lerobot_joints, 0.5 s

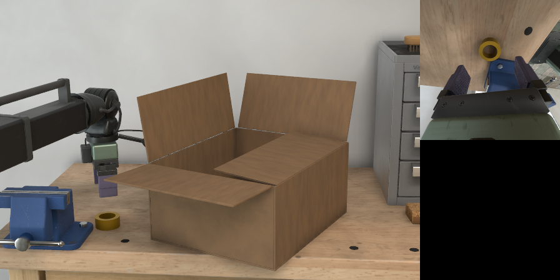R joints 15 171 175 0 -90 53, 770 -194 99, 0 0 -100, -92 -38 0, 88. Torso joints 692. Camera -601 -600 569, 96 12 -26, 12 -99 -2
{"j1.pos": 15.1, "j2.pos": 171.1, "j3.pos": 174.9, "j4.pos": -0.1, "j5.pos": -90.1, "j6.pos": 52.6, "grip.pos": 94, "t1.pos": 692.1}

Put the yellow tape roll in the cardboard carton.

{"j1.pos": 15.1, "j2.pos": 171.0, "j3.pos": 174.9, "j4.pos": -0.1, "j5.pos": -90.1, "j6.pos": 52.6, "grip.pos": 94, "t1.pos": 638.5}
